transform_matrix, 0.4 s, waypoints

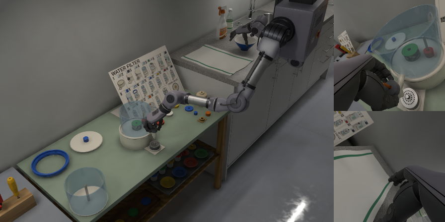R 443 -350 315, 19 -25 -95, 98 7 18, 96, tips 15 -12 123, 26 105 124, 5 106 125, -16 106 122, -40 102 103. L 501 556 140, 0 0 -100, -77 -64 0, 32, tips 15 -24 124, 23 -71 126, 5 -71 125, -12 -42 57, -28 -39 52. Base. Camera -386 1679 1245, 48 -67 -57, -82 -56 -3
right matrix: -0.020 0.981 0.195 0.443 0.966 0.069 -0.249 -0.350 -0.258 0.183 -0.949 0.315; gripper: 0.096; thumb: 0.015 -0.012 0.123; index: 0.026 0.105 0.124; middle: 0.005 0.106 0.125; ring: -0.016 0.106 0.122; little: -0.040 0.102 0.103
left matrix: 0.642 -0.767 -0.001 0.501 -0.767 -0.642 0.000 0.556 -0.001 0.001 -1.000 0.140; gripper: 0.032; thumb: 0.015 -0.024 0.124; index: 0.023 -0.071 0.126; middle: 0.005 -0.071 0.125; ring: -0.012 -0.042 0.057; little: -0.028 -0.039 0.052
base: 0.000 0.000 0.000

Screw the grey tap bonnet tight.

right matrix: -0.020 0.981 0.195 0.443 0.966 0.069 -0.249 -0.351 -0.258 0.183 -0.949 0.315
left matrix: 0.999 -0.037 -0.002 0.502 -0.037 -0.999 -0.004 0.557 -0.002 0.004 -1.000 0.139; gripper: 0.039; thumb: 0.015 -0.020 0.124; index: 0.023 -0.074 0.125; middle: 0.005 -0.074 0.125; little: -0.028 -0.039 0.053
